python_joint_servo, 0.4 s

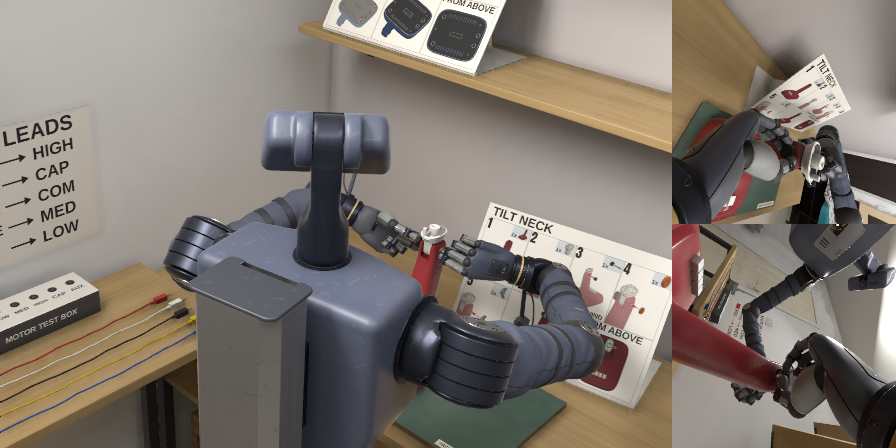R joints 65 14 -71 44 -13 88 6, 582 52 248, 20 98 0, -92 18 34, 2, tips 17 34 106, 18 58 108, 7 44 68, -10 40 61, -21 40 55. L joints 43 39 -34 85 104 -62 69, 594 114 247, -20 -98 0, -74 15 66, 17, tips 16 -30 124, 23 -62 125, 5 -62 125, -9 -40 58, -21 -40 53. Torso joints 655. Base. Camera -828 -551 1110, 75 46 -47, 54 -84 5
right.servo_j([1.139, 0.244, -1.245, 0.763, -0.230, 1.539, 0.113])
right.gripper.move(0.002)
right.move_thumb(0.017, 0.034, 0.106)
right.move_index(0.018, 0.058, 0.108)
right.move_middle(0.007, 0.044, 0.068)
right.move_ring(-0.010, 0.040, 0.061)
right.move_little(-0.021, 0.040, 0.055)
left.servo_j([0.756, 0.685, -0.593, 1.487, 1.818, -1.074, 1.210])
left.gripper.move(0.017)
left.move_thumb(0.016, -0.030, 0.124)
left.move_index(0.023, -0.062, 0.125)
left.move_middle(0.005, -0.062, 0.125)
left.move_ring(-0.009, -0.040, 0.058)
left.move_little(-0.021, -0.040, 0.053)
torso.move(0.655)
base.move(0.000, 0.000, 0.000)

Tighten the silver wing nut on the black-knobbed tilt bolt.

right.servo_j([0.954, 0.277, -1.186, 0.899, 0.130, 1.311, 0.618])
right.move_thumb(0.017, 0.034, 0.105)
right.move_index(0.019, 0.057, 0.107)
right.move_middle(0.007, 0.044, 0.067)
right.move_ring(-0.010, 0.041, 0.059)
right.move_little(-0.021, 0.041, 0.053)
left.servo_j([0.503, 0.463, -0.270, 1.425, 2.007, -0.957, 0.204])
left.gripper.move(0.002)
left.move_thumb(0.016, -0.053, 0.115)
left.move_index(0.022, -0.051, 0.121)
left.move_middle(0.006, -0.051, 0.120)
left.move_ring(-0.010, -0.041, 0.057)
left.move_little(-0.021, -0.041, 0.051)
